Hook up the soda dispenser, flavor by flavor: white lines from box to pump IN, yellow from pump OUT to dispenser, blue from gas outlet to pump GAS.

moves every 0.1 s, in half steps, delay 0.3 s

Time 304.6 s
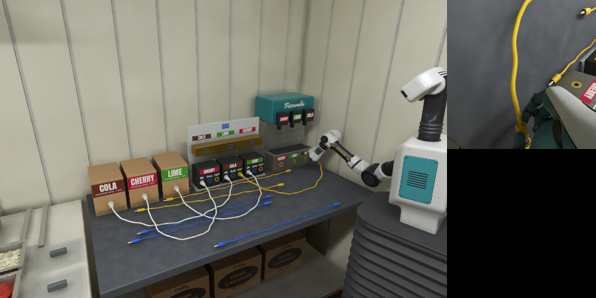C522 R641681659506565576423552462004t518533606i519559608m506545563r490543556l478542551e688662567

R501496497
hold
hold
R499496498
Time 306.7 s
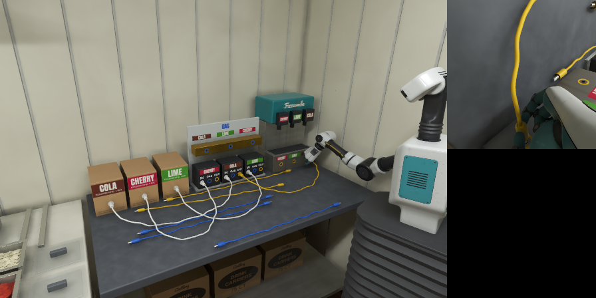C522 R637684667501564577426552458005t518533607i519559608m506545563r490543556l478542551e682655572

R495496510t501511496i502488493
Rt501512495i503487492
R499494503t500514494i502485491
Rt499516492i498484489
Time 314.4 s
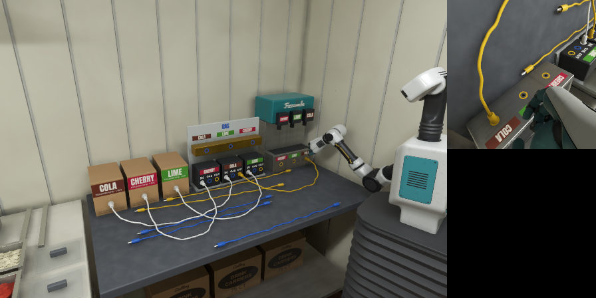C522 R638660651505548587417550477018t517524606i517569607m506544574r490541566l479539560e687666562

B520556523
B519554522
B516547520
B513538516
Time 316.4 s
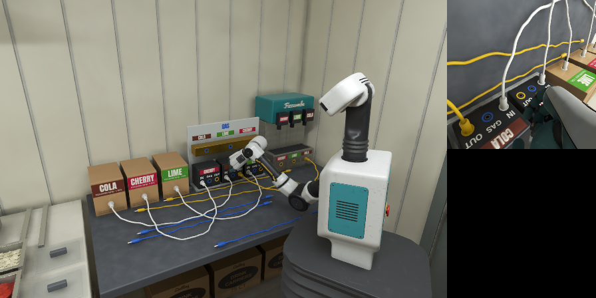C522 R515660595485548586425551458018t517524606i517569607m506544574r490541566l479539560e587666521

hold
hold
hold
hold
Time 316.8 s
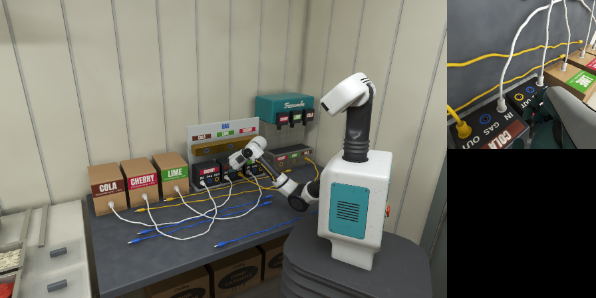C522 R516660595484548586425550458018t517524606i517569607m506544574r490541566l479539560e586666521

hold
hold
hold
R519500507499504503500
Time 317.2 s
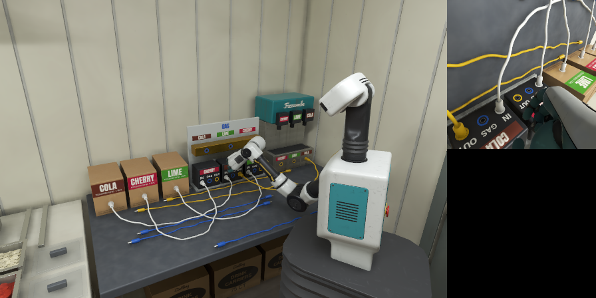C522 R515660594484548586425551458018t517524606i517569607m506544574r490541566l479539560e585666520

R541504518497512505500
R569510533497520509500
R584512540494528514500
R587512542493532519500
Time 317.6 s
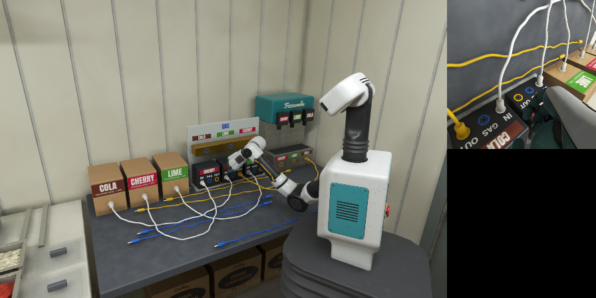C522 R516661595485549586424550458018t517524606i517569607m506544574r490541566l479539560e586666521

R579510538493532519500
R572510536493534517500
R570510535493534517500
R567508533495534516500
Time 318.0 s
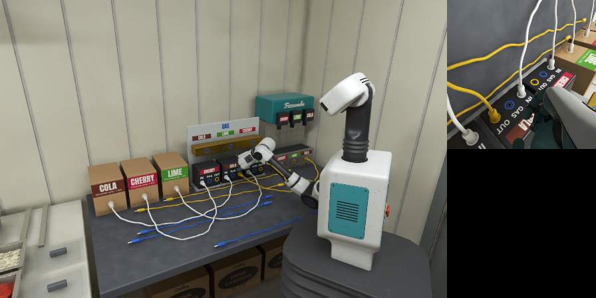C522 R531664603495551586414541471018t517524606i517569607m506544574r490541566l479539560e605666527

R567508531495534516500
R567508533493534519500
R567508533493534519500
R567508533493534519500
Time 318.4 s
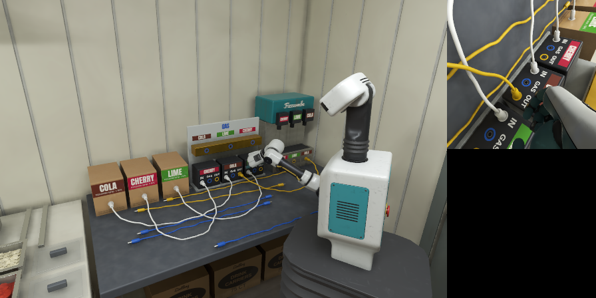C522 R546667610508555583405530489018t517524606i517569607m506544574r490541566l479539560e622662532

R567508533493534517500
R570508535493536517500
R572510536493536517500
R577512538493534517500
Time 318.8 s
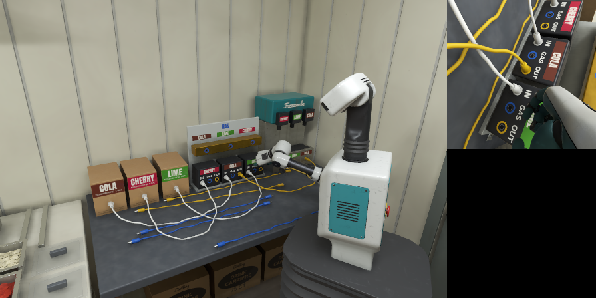C522 R559669616519561577402518511018t517524606i517569607m506544574r490541566l479539560e636654535

R577516543493532517500
R555528548495528516500
R526544548496524514500
R501552542497518509500
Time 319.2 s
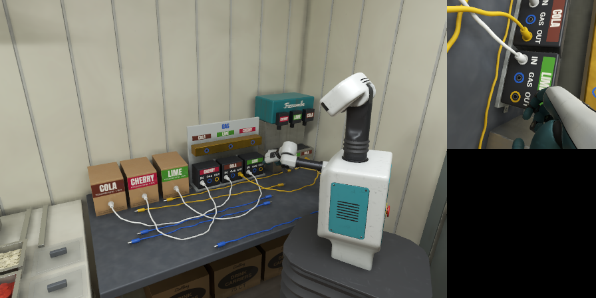C522 R574672624529568568406508533018t517524606i517569607m506544574r490541566l479539560e648641539

R488546533
R485530519
hold
R497500499
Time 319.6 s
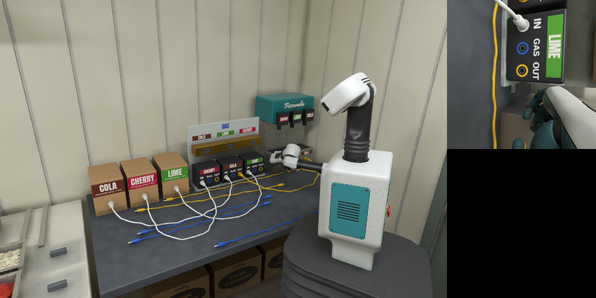C522 R581680633533573560412500548018t517524606i517569607m506544574r490541566l479539560e643647537

hold
hold
hold
hold
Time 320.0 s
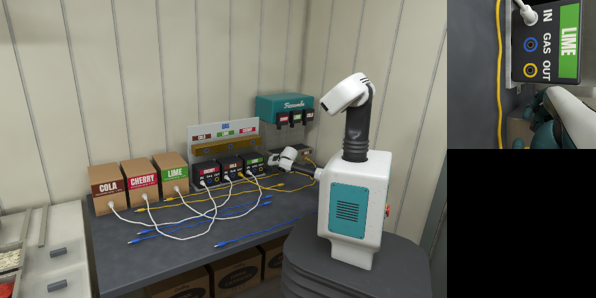C522 R579685636534573559413500549018t517524606i517569607m506544574r490541566l479539560e636653536

R497502499
R496510501
R495522504
R495528506500502500500
R495530506
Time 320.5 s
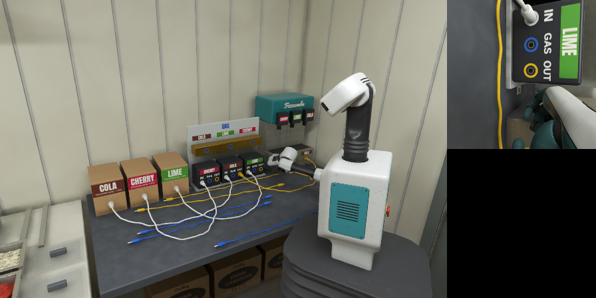C522 R579685636534573560413500549018t517524606i517569607m506544574r490541566l479539560e636653536

R498530501
R500524500
R504518499
R507508489
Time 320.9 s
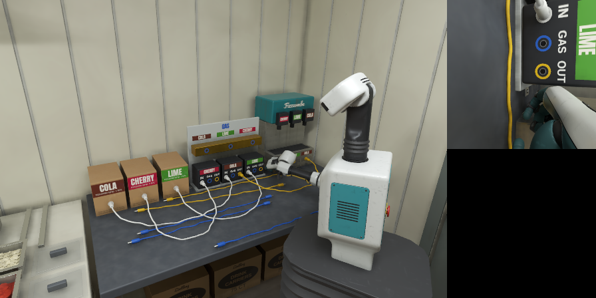C522 R578691638534573559413500550018t517524606i517569607m506544574r490541566l479539559e631657534

R516504476498504501500
R524496463498514501500
R532494454500524500500
R536494455500532500500
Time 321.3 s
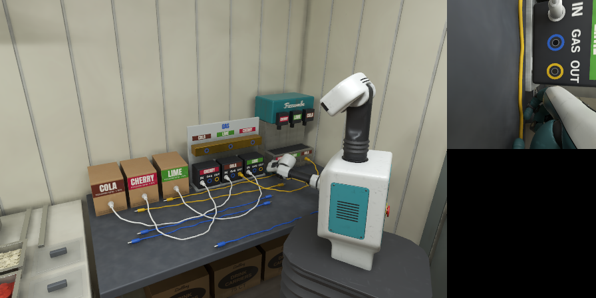C522 R579695637534573559413500550018t517524606i517569607m506544574r490541566l479539560e630659533

R535496459500538500500
R536496470500540500500
R539494477499540498500t500504500i500496500
R541482489499538498500t500504499i500496499m500500499r500500499l500500499
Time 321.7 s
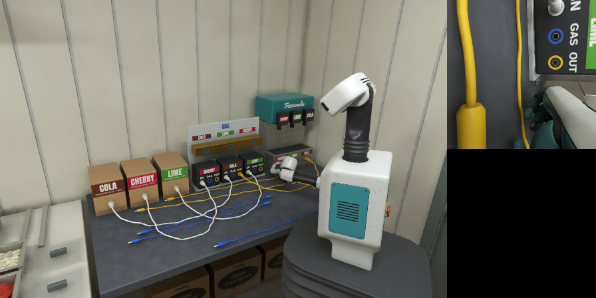C522 R585695629543573552423500564018t517524606i517570607m506544574r490541566l479539560e638658531

R542468499499534498500t500503500i500497500m500500501r500499500l501500500
R543460511501528497500t501504499i501496499m500500499r500500499l500500499
R544462520503522495500t501500501i500500501m500500501r500500501l500500501
R548468525505520494500t501502499i501496499m500500499r500500499l500500499
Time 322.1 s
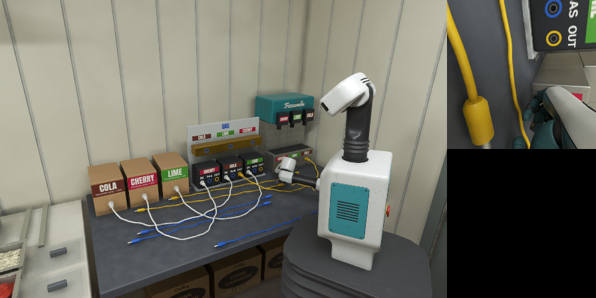C522 R594693625556573539443500582013t517527606i517566607m506544574r490541566l479539559e638659530

R545472523504518492500t500499501i500501501m500500501r500500501l500500501
R539478517502514493500
R527484512503510495500i499502501
R514490506501506497500
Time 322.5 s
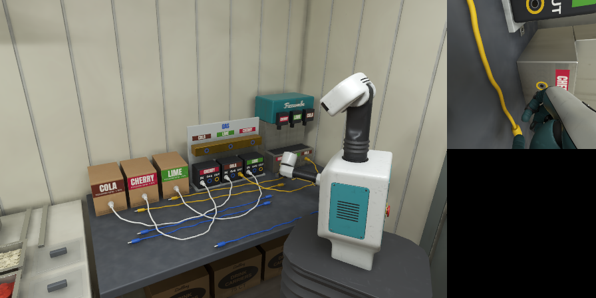C522 R603687629563571531456500590010t518529606i518564607m506543574r490540566l478539559e638656533

hold
hold
hold
hold
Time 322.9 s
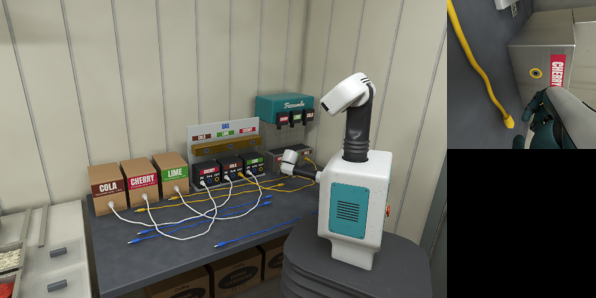C522 R608685631567569527462500592011t518529606i517566608m506543574r490540566l478539560e637654535

R507496508500496500500
R510496520500492500500
R513494521502484499500
R512494517502478499500
R512494517501480502500
R510494520501488502500
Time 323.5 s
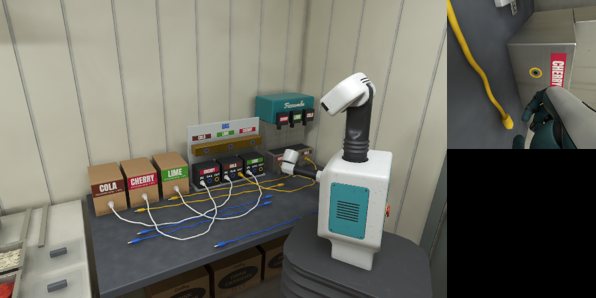C522 R609685633566569529460501592011t518528606i517566608m506543574r490540566l478539560e638653535

R509494514
R504496505500498500500
hold
hold
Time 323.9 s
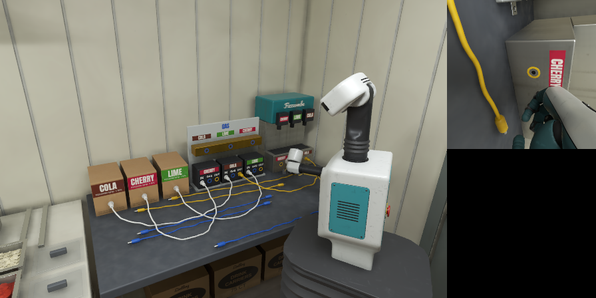C522 R611685638562569537449500586011t518528606i517566608m506543574r490540566l478539560e644648537

R499508496
R499520496
R498536494
R496542495
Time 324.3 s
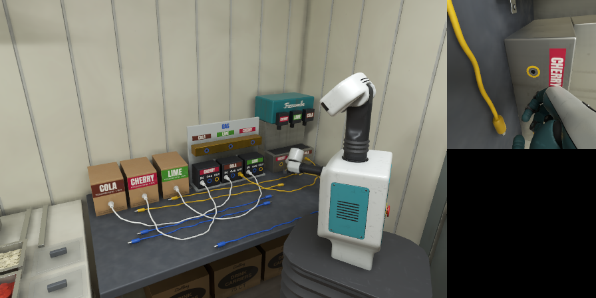C522 R611685639562569537448500586011t518528606i517566608m506543574r490540566l478539560e644647537

R497536497502500499500
R499524498
R501512497
hold
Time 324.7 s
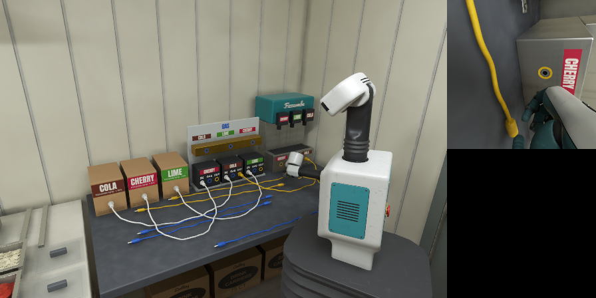C522 R611691638562569537448500586011t518528606i517566608m506543574r490540566l478539560e641652535

hold
R501496497t501505500i501495500
R501494497
Rt500504500
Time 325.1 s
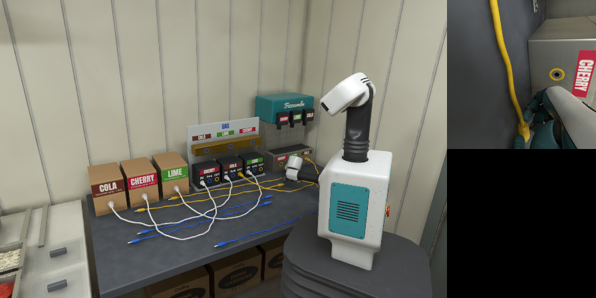C522 R611695638562569538449500586011t517529606i517566608m506543574r490540566l478539560e639655534

Rt500502500i501495500
Rt500499499i500498499m500500499r500500499l501500499
Rt500502498i500496497m500500497r500500497l501500497
Rt501505497i501494496
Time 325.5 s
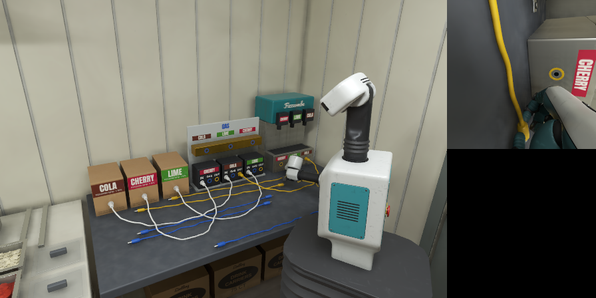C522 R611695638562569538449500586006t518532607i518562608m506543574r490540566l478539560e639654534

R505482496498502501500t501508496i501493496m500500497r500500497
R513454496497502503500t501505498i501495498m500500497r500500497l501500497
R521420493497504503500t500507498i501493498m500500497
R526396490497508497500t500508497m500500497r500500497
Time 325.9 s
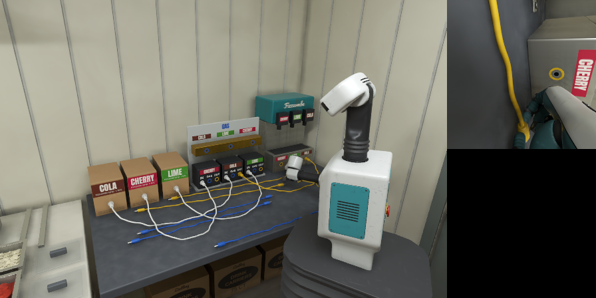C522 R611695638562569537449500586005t518532606i518560607m506543572r490540564l479539557e639654534

R527384487496514489500t500509496i502491496m500500497r500500497l500500498
R527382487498520480500t500511494i502489494m500500497l500500498
R527380487498524473500t500513493i502488493m500500497r500501497l500501498
R527380485497524471500t501514493i503486492m500500497l500501498
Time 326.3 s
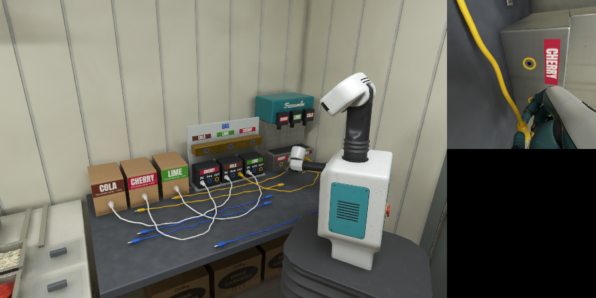C522 R615680637564569534452502588004t518533606i518559608m506544568r490540561l479539555e648642538

R529380485499524471500t501516492i503485491
R531384484499524471500m500501498r500501499l500501499
R531384484499524469500t501517491i503484491
R529382485499524469500m500501499l500501499
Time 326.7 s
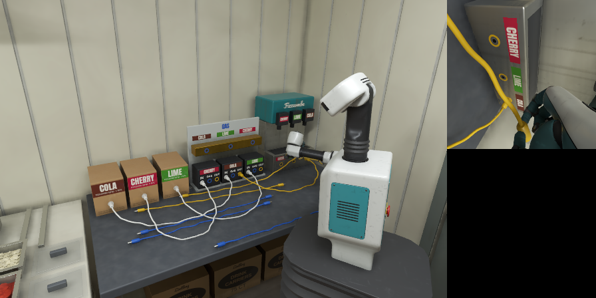C522 R621657635579558523466510594003t518533606i518559608m506544564r490541558l479540552e647634543

R527382485499524471500i502483490r499501499
R525384486499522471500
R525382486500516475500
R526382483500506481500
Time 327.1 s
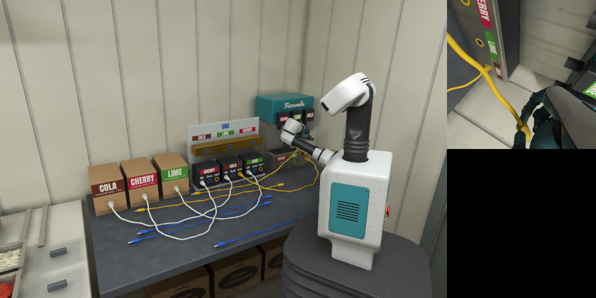C522 R627634632591541509484515598003t518534606i520559608m506545563r490541557l478541551e634637546

R526380481502498487500t502514492i503485491r500501499
R526378481503492491500t501510495i502489494l500501500
R521378481504488492500t501507497i502492496
R521376481504488492500
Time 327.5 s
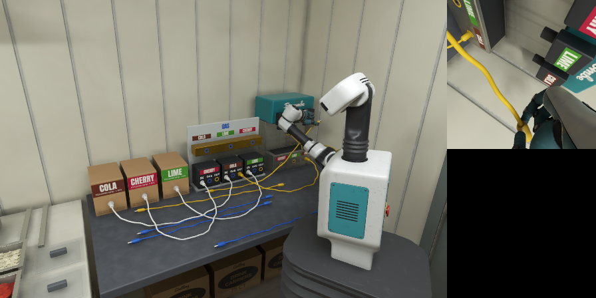C522 R632611630596528501494517598003t518534606i518559608m506545563r490542556l478541551e622634550

R519380481503488495500
R520378483503488495500
R517378482503486495500
R519378481505486494500t500508496i501491495
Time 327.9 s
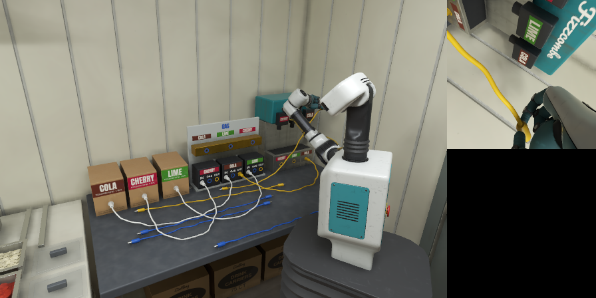C522 R637587627597523508488515598004t518534606i519559608m506545563r490543556l478542551e621626553

R519378479505486494500t500510495i501489494
R521380479505488494500t501512494i502488493
R522386476506488494500t501514493i502486492
R522392476508488493500t501515492i503485491
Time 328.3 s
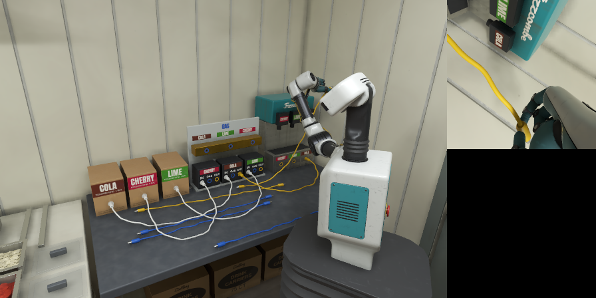C522 R640564624596520517480513597004t518534606i519559608m506545563r490543556l478542551e612616555

R524402476513488494500t502516491i500484490
R524408476513490496500t504516491i496485490
R522416476515490495500
R521420474513490496500t502515492i503486491
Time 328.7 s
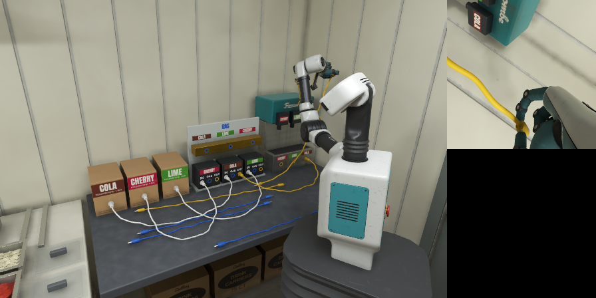C522 R644543621595516526472510596003t516534606i523558608m506545563r490543556l478542551e602601555

R521422472513492496500t500510495i502490494
R524422471513492496500t500507497i502493496
R525426467513492496500
R530430463513492496500
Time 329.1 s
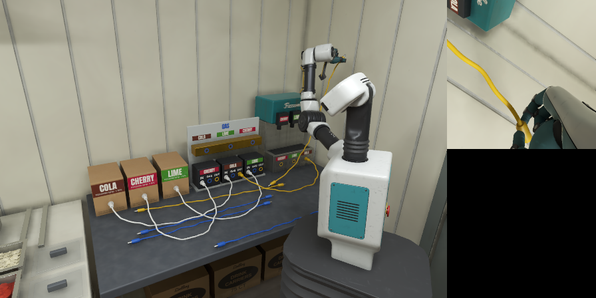C522 R649527617594511533466503594003t519534606i518559608m506545563r490543556l478542551e598589553

R534436456511492496500
R541446449510492497500
R542456440508492499500
R545468435
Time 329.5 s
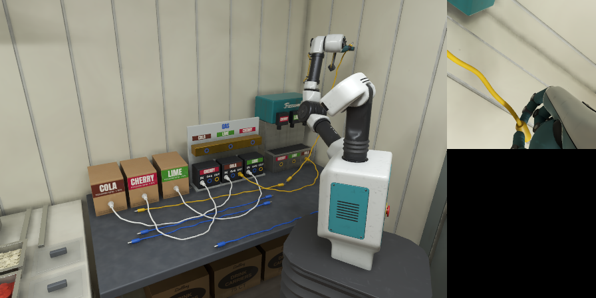C522 R654513611592505539461495592004t519533607i519559608m506545563r490543556l478542551e596579550

R546482433503496501500
R548494432503496501500
R546502433503496501500
R541506439
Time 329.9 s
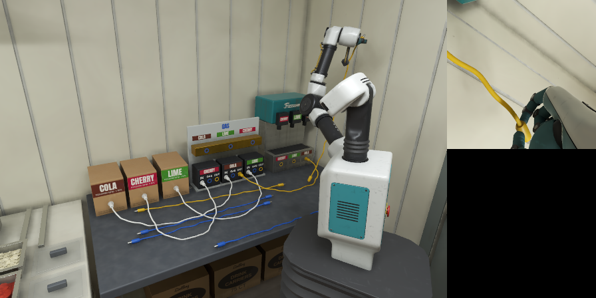C522 R662505600590503543457492590004t519533607i519559608m506545563r490543556l478542551e597571548

R532506450500498500500
R523504461500498500500
R514502472501498502500
hold
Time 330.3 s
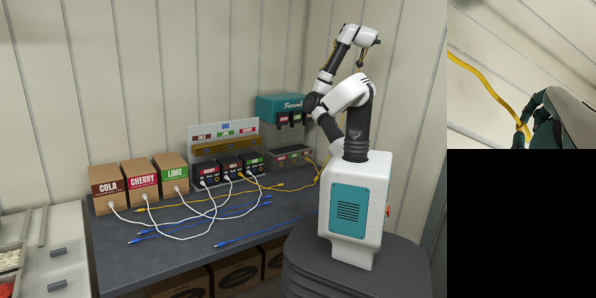C522 R671506588589503545455490589004t519533607i519559608m506545563r490543556l478542551e600569547

R502498493
hold
hold
hold
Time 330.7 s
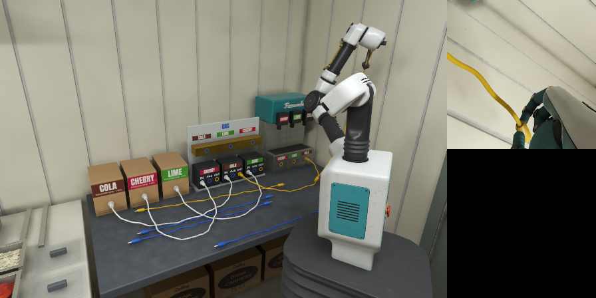C522 R673507584589503546454490588004t519533607i519559608m506545563r490543556l478542551e601568547

hold
hold
R498496494
hold
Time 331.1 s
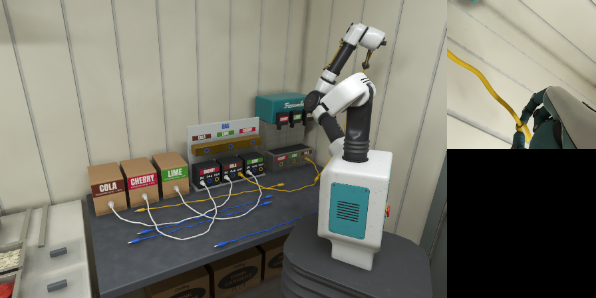C522 R674507584589503546454490588004t519533607i519559608m506545563r490543556l478542551e601568547

hold
hold
hold
hold
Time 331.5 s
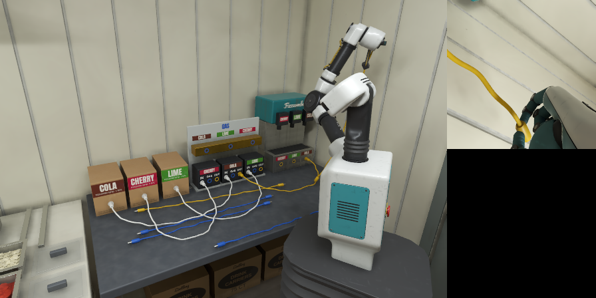C522 R673507584589503546454490588004t519533607i519559608m506545563r490543556l478542551e601568547

hold
hold
hold
hold
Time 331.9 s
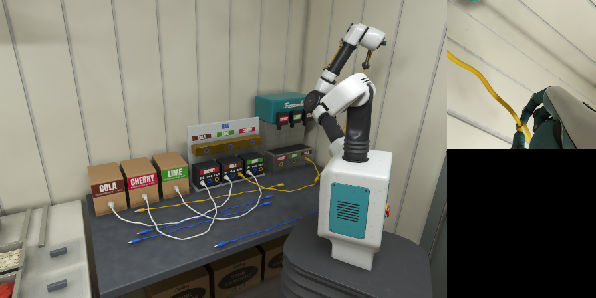C522 R673507584589503546454490588004t519533607i519559608m506545563r490543556l478542551e601568547

R499486504
R497476509
R496470514
R497472511
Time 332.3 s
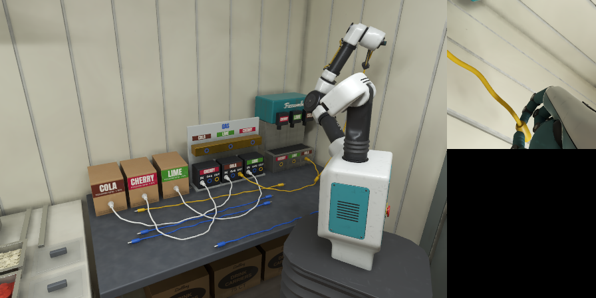C522 R673507584589503546454490588004t519533607i519559608m506545563r490543556l478542551e601568547

R498480507
hold
hold
hold
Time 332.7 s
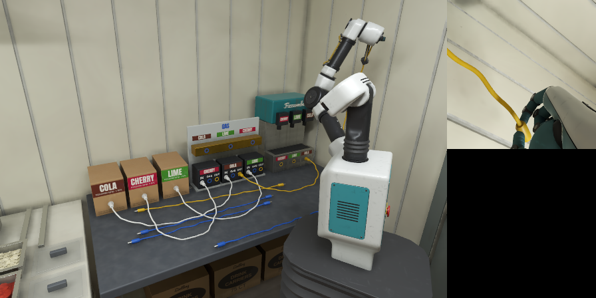C522 R673503587589504546454490588004t519533607i519559608m506545563r490543556l478542551e600564544

hold
hold
hold
hold
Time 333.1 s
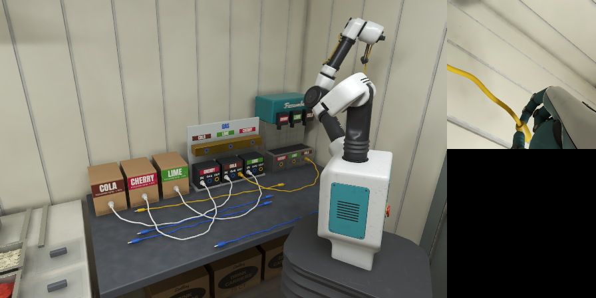C522 R673502588589504546454490588004t519533607i519559608m506545563r490543556l478542551e600563544

hold
hold
hold
hold
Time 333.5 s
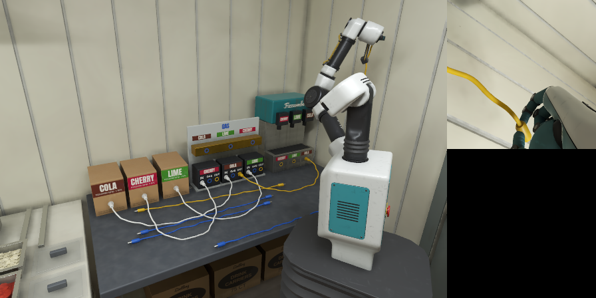C522 R673502588589503546454490588004t519533607i519559608m506545563r490543556l478542551e600563544

hold
hold
hold
hold
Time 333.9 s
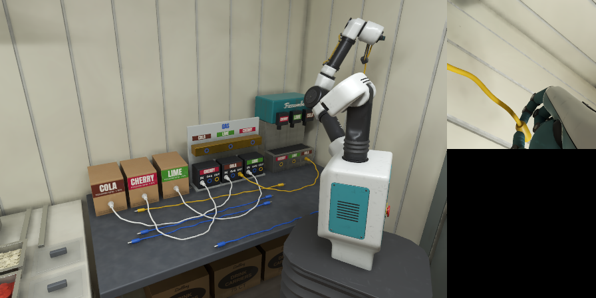C522 R673502588589503546454490588004t519533607i519559608m506545563r490543556l478542551e600563544

hold
hold
hold
hold
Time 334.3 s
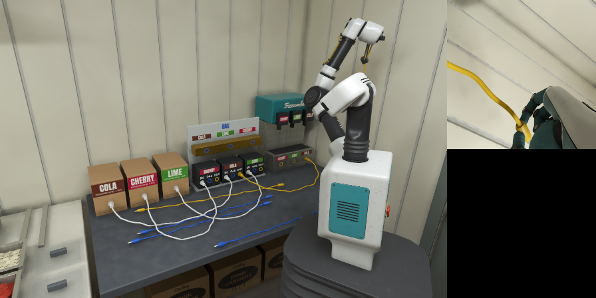C522 R673502588589504546454490588004t519533607i519559608m506545563r490543556l478542551e600563544

hold
hold
hold
hold
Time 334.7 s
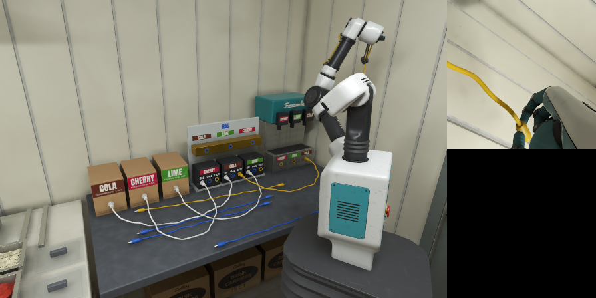C522 R673502588589504546454490588004t519533607i519559608m506545563r490543556l478542551e600563544

hold
hold
hold
hold
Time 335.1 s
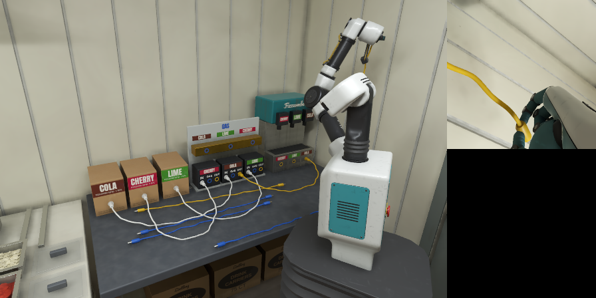C522 R673502588589504546454490588004t519533607i519559608m506545563r490543556l478542551e600563544

hold
hold
hold
R477510488498498501500
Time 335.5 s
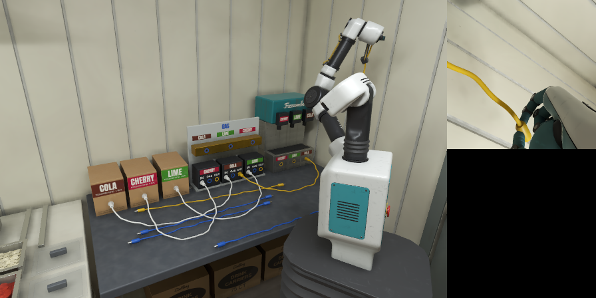C522 R673502588589504546454490588004t519533607i519559608m506545563r490543556l478542551e600563544

R452524482498496501500
R423538474496496499500
R409546470496496499500t500510495i500491496
R402552468496494501500t500512493i501489494
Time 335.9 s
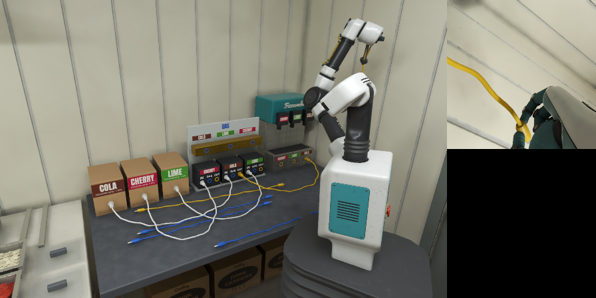C522 R671504587588504547454490588004t519533607i519559608m506545563r490543556l478542551e599564544

R402554468494494502500t501513492i502488493
R404552468494496502500t501515492i503486492
R404552468494496502500t501516491i503485491
R403552466494496502500t501517491i502484490
